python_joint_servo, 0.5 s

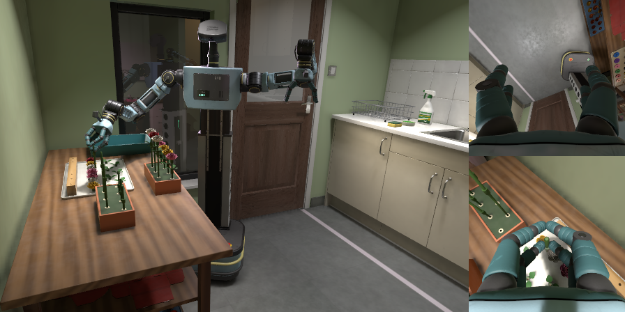R joints 11 43 0 100 28 -61 111, 598 -442 199, 75 -17 -64, -21 -98 1, 0, tips 19 -8 131, 19 6 131, -19 10 132, -19 -10 132. L joints 126 79 -99 94 -81 116 -73, 406 450 418, 0 0 -100, 0 -100 0, 112, tips 19 66 131, 19 -66 131, -19 -66 131, -19 66 131. Torso joints 751. Base. Camera 1879 254 578, -96 -6 -29, -8 100 3
right.servo_j([0.188, 0.759, -0.008, 1.744, 0.483, -1.057, 1.944])
right.gripper.move(0.000)
right.move_thumb(0.019, -0.008, 0.131)
right.move_index(0.019, 0.006, 0.131)
right.move_middle(-0.019, 0.010, 0.132)
right.move_ring(-0.019, -0.010, 0.132)
left.servo_j([2.204, 1.384, -1.729, 1.647, -1.412, 2.023, -1.281])
left.gripper.move(0.112)
left.move_thumb(0.019, 0.066, 0.131)
left.move_index(0.019, -0.066, 0.131)
left.move_middle(-0.019, -0.066, 0.131)
left.move_ring(-0.019, 0.066, 0.131)
torso.move(0.751)
base.move(0.000, 0.000, 0.000)

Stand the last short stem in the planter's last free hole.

right.servo_j([0.482, 0.691, -0.227, 1.463, 0.851, -0.958, 1.437])
right.move_thumb(0.019, -0.006, 0.131)
right.move_index(0.019, 0.003, 0.130)
right.move_middle(-0.019, 0.004, 0.130)
right.move_ring(-0.019, -0.004, 0.130)
